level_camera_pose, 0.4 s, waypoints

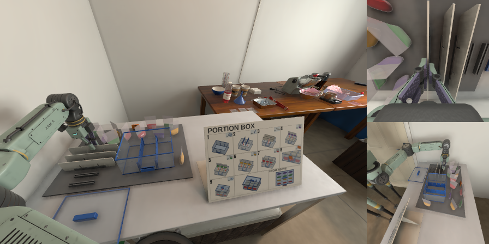R -457 466 420, 0 100 0, 14 0 -99, 2. Base. Camera 542, 0 60 80, 100 0 0
R386616355500600500514500401002 B500500500

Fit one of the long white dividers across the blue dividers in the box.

R390591355500600500507500400000
